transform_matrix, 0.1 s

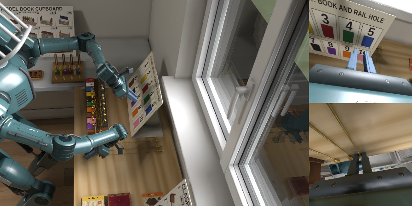R 403 -133 16, -70 -12 -71, 17 -99 0, 10. L 602 71 211, 64 10 -76, 17 -99 1, 17. Base. Camera 614 -1136 1349, 5 72 -69, 100 1 8
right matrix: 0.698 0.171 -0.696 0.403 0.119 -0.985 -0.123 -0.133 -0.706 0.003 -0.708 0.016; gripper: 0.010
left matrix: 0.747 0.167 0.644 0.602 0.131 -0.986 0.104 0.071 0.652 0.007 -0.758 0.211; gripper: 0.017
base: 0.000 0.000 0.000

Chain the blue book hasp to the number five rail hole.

right matrix: 0.698 0.170 -0.696 0.403 0.119 -0.985 -0.122 -0.133 -0.707 0.002 -0.708 0.017; gripper: 0.000
